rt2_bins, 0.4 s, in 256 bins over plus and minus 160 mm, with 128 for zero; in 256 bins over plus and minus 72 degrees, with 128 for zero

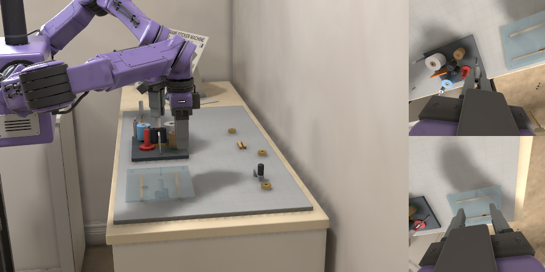R 443 -342 144, 0 0 -100, -10 -99 0, 58. L 415 -124 154, 0 0 -100, -59 -81 0, 14. Base. Camera 230 -1585 574, 20 93 -32, 98 -22 -2

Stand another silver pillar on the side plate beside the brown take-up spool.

0 128 128 128 128 128 128 98 129 127 121 128 128 128 235 128 128 128
